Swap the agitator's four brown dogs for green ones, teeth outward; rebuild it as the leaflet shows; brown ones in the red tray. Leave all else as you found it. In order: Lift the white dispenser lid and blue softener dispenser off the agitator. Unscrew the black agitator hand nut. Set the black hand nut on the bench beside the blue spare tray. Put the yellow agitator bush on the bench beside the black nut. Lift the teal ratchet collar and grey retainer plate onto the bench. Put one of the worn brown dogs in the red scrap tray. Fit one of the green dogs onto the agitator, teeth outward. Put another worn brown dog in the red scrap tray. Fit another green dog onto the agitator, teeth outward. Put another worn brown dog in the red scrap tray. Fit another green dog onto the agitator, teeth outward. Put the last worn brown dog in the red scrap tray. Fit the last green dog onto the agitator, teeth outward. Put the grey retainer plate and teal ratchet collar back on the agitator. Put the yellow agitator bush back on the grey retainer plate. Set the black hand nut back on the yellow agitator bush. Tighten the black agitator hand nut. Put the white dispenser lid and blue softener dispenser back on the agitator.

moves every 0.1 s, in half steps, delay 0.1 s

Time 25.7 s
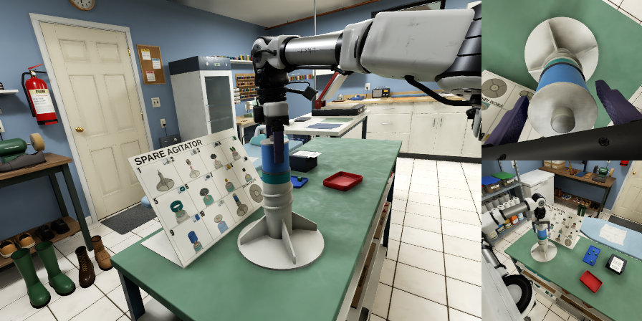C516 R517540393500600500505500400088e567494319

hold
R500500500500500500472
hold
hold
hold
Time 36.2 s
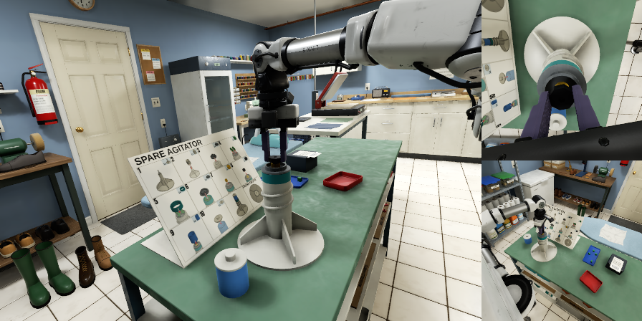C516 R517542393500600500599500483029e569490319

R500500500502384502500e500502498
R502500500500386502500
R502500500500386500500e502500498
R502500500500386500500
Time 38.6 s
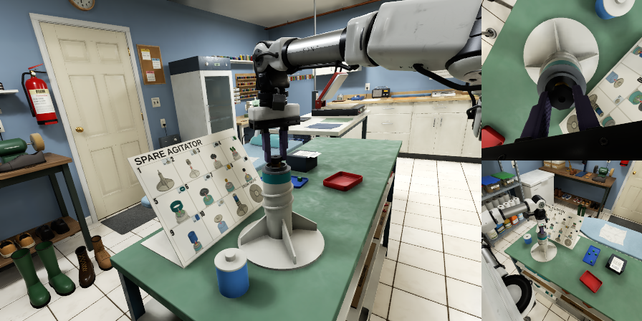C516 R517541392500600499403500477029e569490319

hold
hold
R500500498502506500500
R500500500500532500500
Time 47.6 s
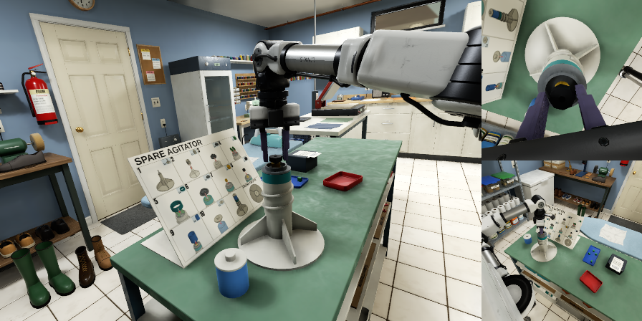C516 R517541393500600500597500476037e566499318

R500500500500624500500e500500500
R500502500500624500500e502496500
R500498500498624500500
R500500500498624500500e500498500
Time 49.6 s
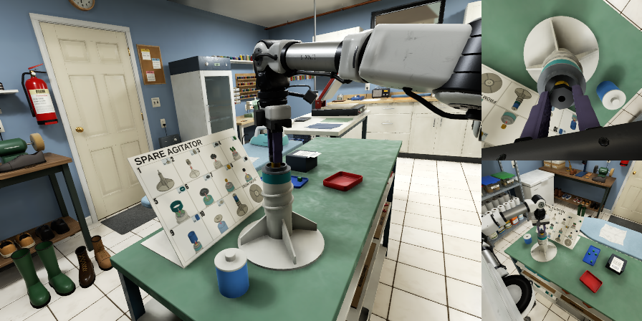C516 R517541393500600500535500406029e567496318

R500500500502384500500e514462503
R500500502502384500500
R500500502502384500500e506486500
R500500500502384502500e502498498
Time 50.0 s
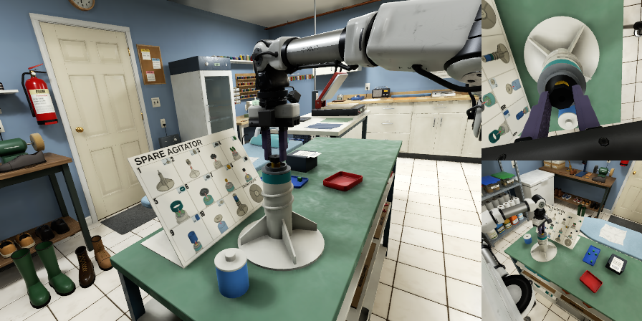C516 R517541393500600499589499454029e569490319

R500500500502384502500
R500500500502384500500e500500500
R500500502502384500500
R500500502502384502500e498508498
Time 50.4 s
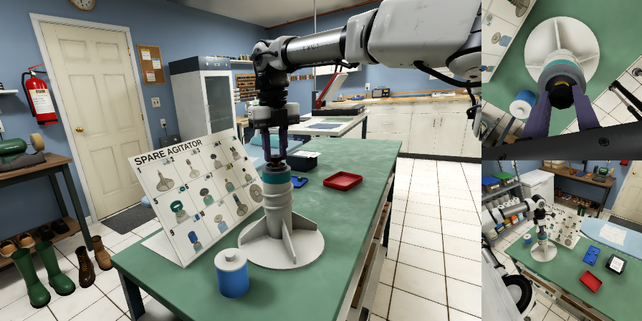C516 R517541392501600500590500544029e569489319

R500500502500384502500e500504498
R500500502502384500500e496512498
R500500500502384500500e500502498
R500500500500384500500e504490500
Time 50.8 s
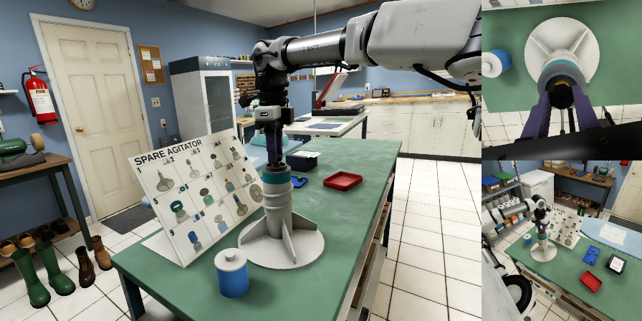C516 R517541393501600500528500596029e569490319

R500500500500382500500e500500500
R500500502502382502500e502500498
R500500502502384500500e498510498
R500500502502384500500e502496500
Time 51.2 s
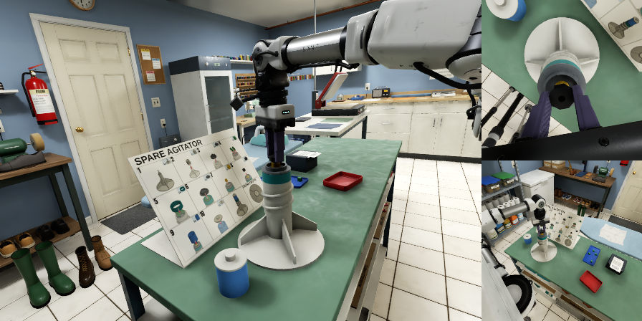C516 R517541393500600500447500585029e569490319

R500500500502384500500e498506498
R500500500502384500500e500502498
R500500502502384500500
R500500502500394502500e504490500
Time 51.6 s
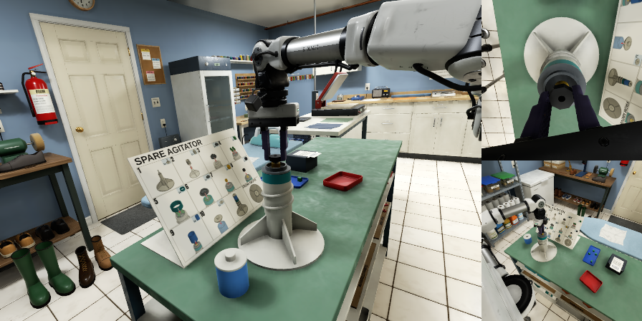C516 R517541393500600500402500517029e570489319

R500500500500412502500e498506498
R500500500502440500500
R500500500502470500500
hold
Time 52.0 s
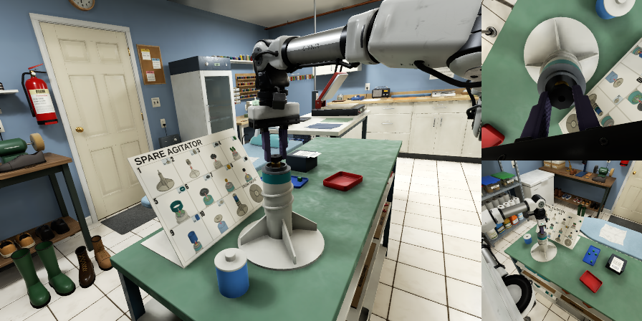C516 R517541393500600500404500472029e570489319

hold
R500500502500502500510
R500500502500502500508
hold
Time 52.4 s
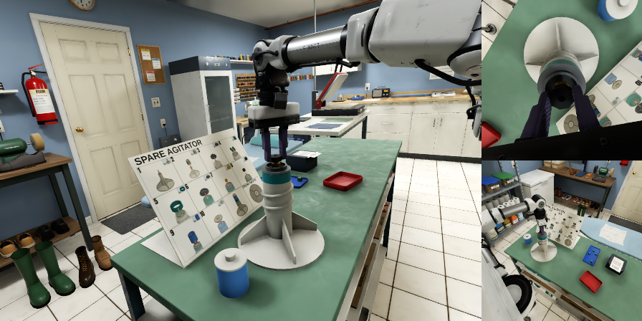C516 R517541393500600500404500472029e570489319

hold
R500500500
hold
R500500498500504500500
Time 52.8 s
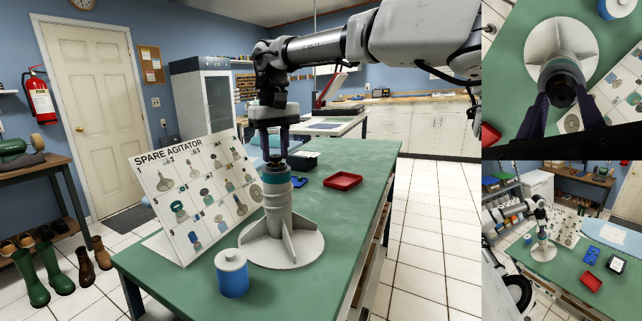C516 R517541393500600500404500472037e570489319

R500500500500532500500
R500500500500564500500
R500500500500594500500
R500500500500614500500e486538497
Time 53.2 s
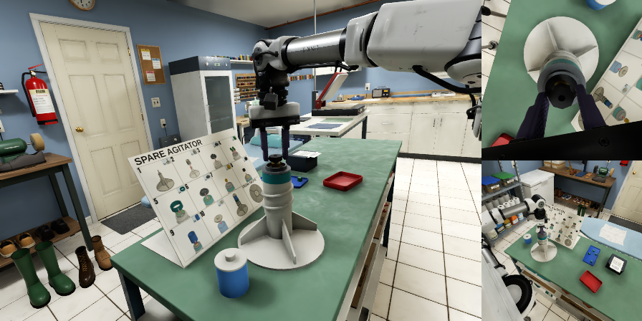C516 R517541393500600500401500513037e568492319

R500500500498622500500
R500502500498624502500
R500500500500624502500
R500500500500624500500e498506500
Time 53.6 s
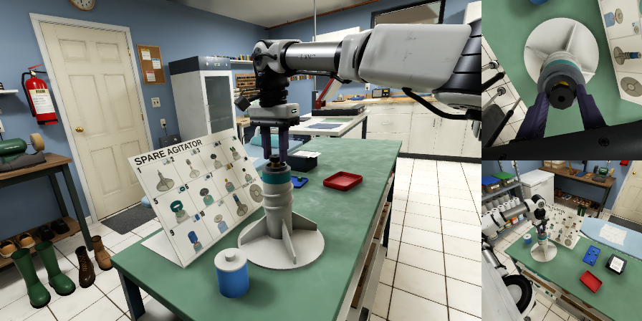C516 R517541393500600500447500585037e566499318

R500500500498624500500
R500500500498624500500e500494502
R500500500500624500500e502494500
R498500498500624500500
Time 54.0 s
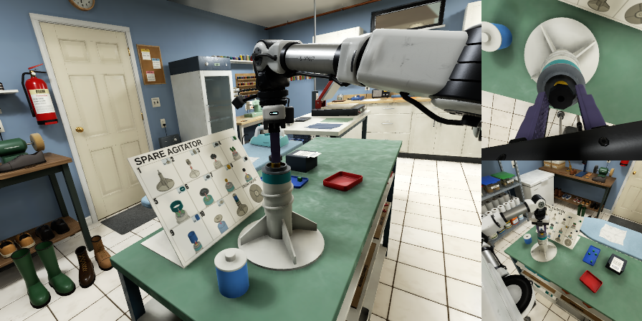C516 R517541393500600500533500594037e566499318

R500500500498624500500e502496500
R500500502498624500500
R500500500498624500500e498506500
R500502500500624500500e502498498
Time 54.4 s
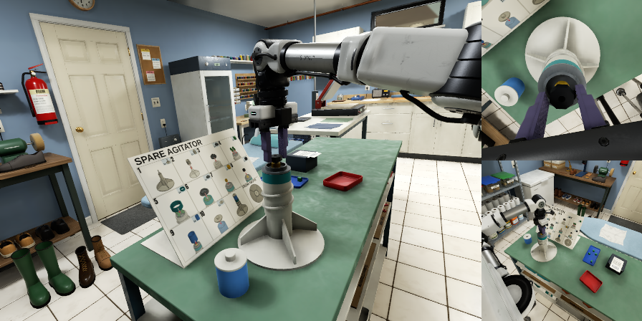C516 R517541393500600500594500533037e566500319

R500500498500624500500
R500498500500624500500e502494500
R500500502498624500500e502494500
R500500500498624500500
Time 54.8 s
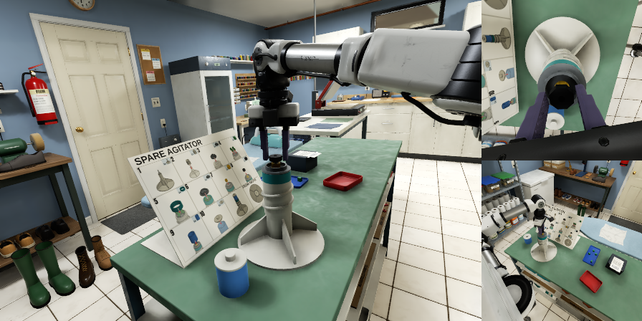C516 R517541393500600500585500448037e566499318

R500502500498624500500e500500500
R498500500500624500500e502496498
R500498500498624500500
R500500500498622500500e502494500
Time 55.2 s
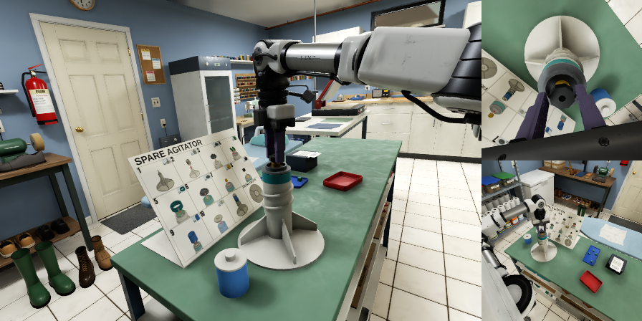C516 R517541393500600500512500401037e566500318

R500502500498608500500
R500500498500586500488
R500500500500550500500
R500500500500518500500
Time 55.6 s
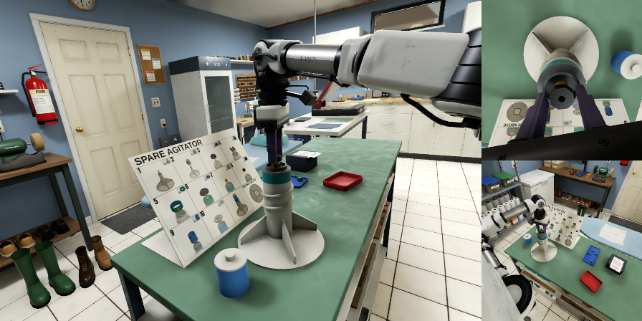C516 R517541393500600500453500412033e566501318

hold
hold
hold
R500500500500494500495
R500500500500468500500
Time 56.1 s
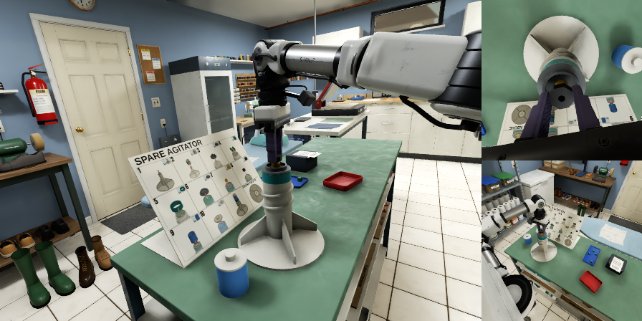C516 R517541393500600500453500412029e566501318

R500500500500438500500
R502500500500408500500e510470501
R502500500502388500500
R502500500502378500500
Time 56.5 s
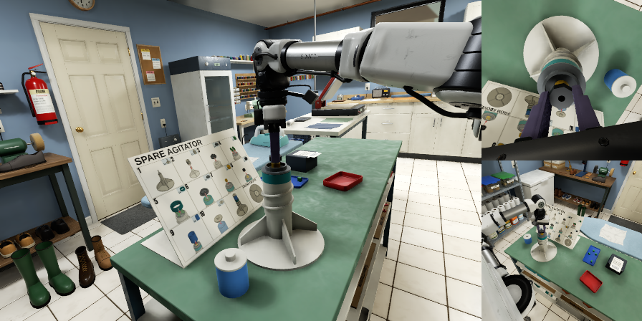C516 R517541392500600500512500401029e567495318

R502500502502376500500
R502500502502376500500
R502500502502376500500e506486502
R500500502502376500500e504492500
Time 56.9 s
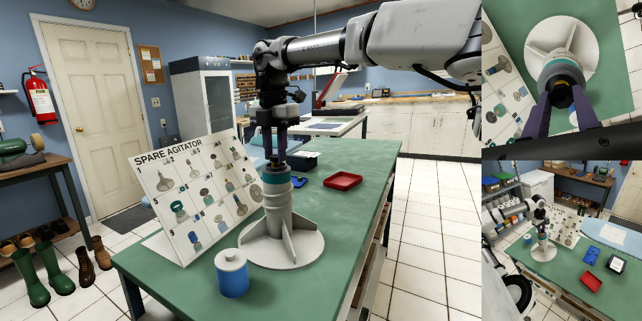C516 R517541392500600499585499447029e569490319

R500500502502376500500e498508498
R500500502502376502500
R500500502502376502500e500506496
R500500502502374502500e502502496
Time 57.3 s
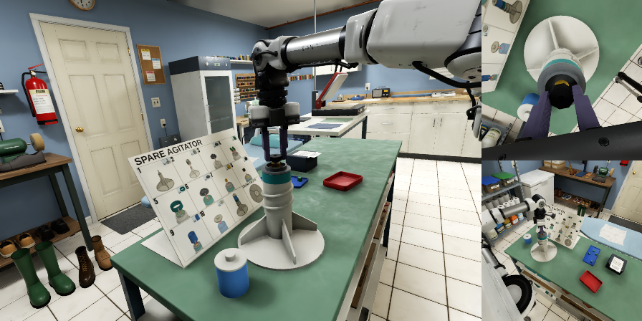C516 R517541392501600499595500532029e569489319

R500500502502374502500e500504498
R500500502502376502500e502498498
R500500502502376502500e498504498
R500500502502376502500e500502498
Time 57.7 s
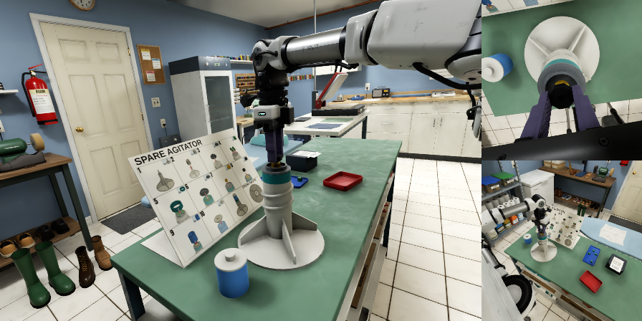C516 R517541392501600500534500594029e569490319

R500500502502376502500e502496500
R498500502502376502500e500500500
R498500502502376500500e500500500
R498500502502376500500e498508498
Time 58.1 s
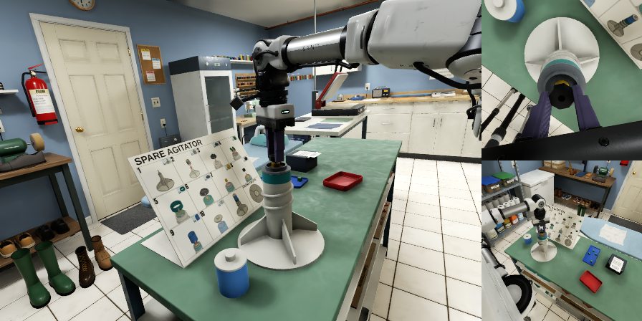C516 R517541393501600500448500585029e569490319

R500500500502376502500
R500500500502376502500e500502498
R500500500500378500500e500500500
R500500500502394500500
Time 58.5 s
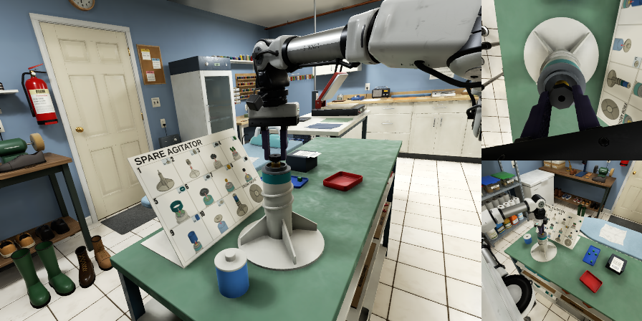C516 R517541393500600500401500514029e569490319

R500500500502416500500e506488500
R500500500500450500500e500502500
hold
hold
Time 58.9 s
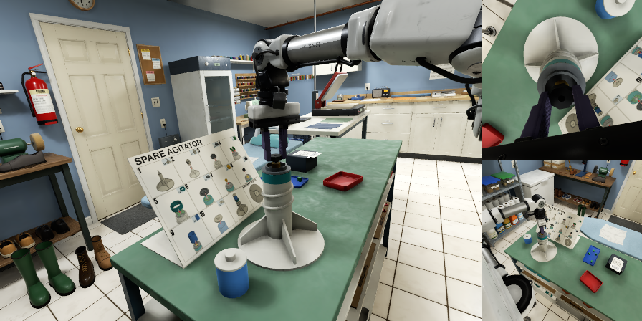C516 R517541393500600500403500474029e570489319

R500500500500500500500
R500500500500500500510
R500500500500500500508
hold
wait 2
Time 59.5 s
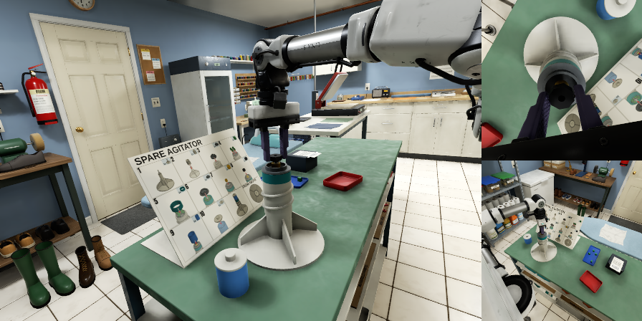C516 R517541393500600500403500474037e570489319

hold
R500500500500504500500
R500500500500528500500
R500500500500558500500
R500500500500588500500
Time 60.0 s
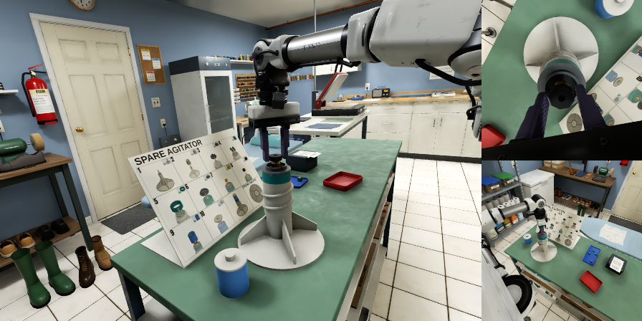C516 R517540393500600500401500487037e569490319

R500500500498606500500
R500500500498616500500
R500500500500618500500
R500500500500618500500e486538499
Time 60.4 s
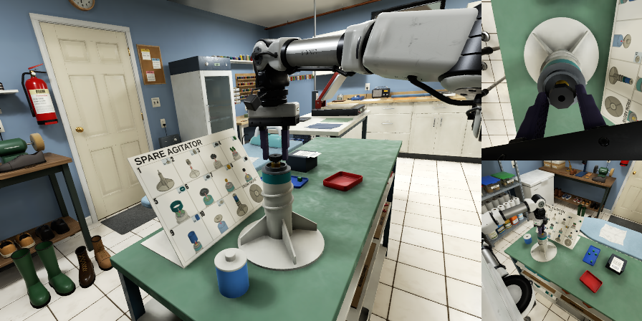C516 R517540393500600500419500559037e567496318

R500500500500618500500e494516500
R500500500498618500500e500500500
R500500500498618502500
R500500500500620500500e502494500
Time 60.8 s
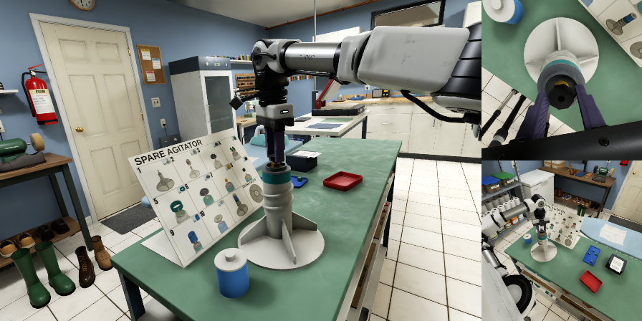C516 R517540393500600500491500600037e566499318

R500500500500620500500
R500498498500618500500e498504500
R500502500500618500500e500496502
R498500500498618500500
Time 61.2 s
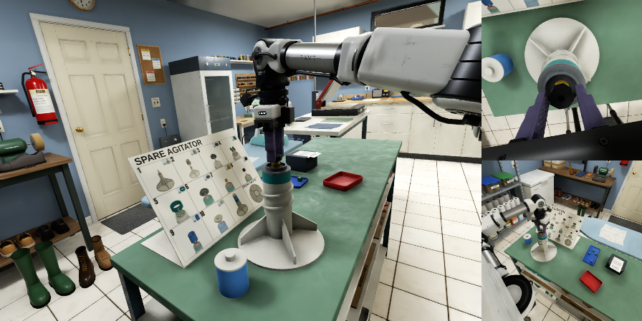C516 R517540393500600500570500572037e566499318

R500500500498618500500e498504502
R500500502500618500500e502494500
R500500500500616500500
R500500500500600500500
